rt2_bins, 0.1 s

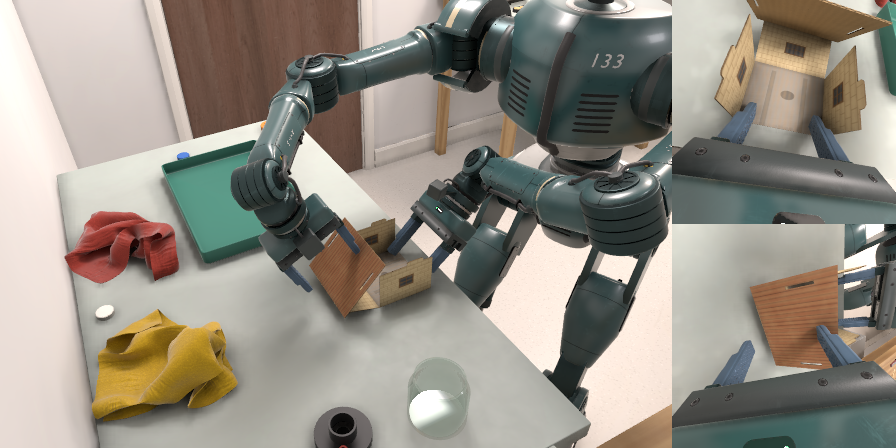R 506 -166 75, -42 16 -90, -84 32 45, 88. L 366 -112 17, 67 -26 -69, -36 -93 1, 74. Base. Camera 972 330 674, -56 -57 -61, -68 73 -5

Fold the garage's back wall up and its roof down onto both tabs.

0 125 129 123 132 140 128 52 128 128 128 128 128 128 82 128 128 128
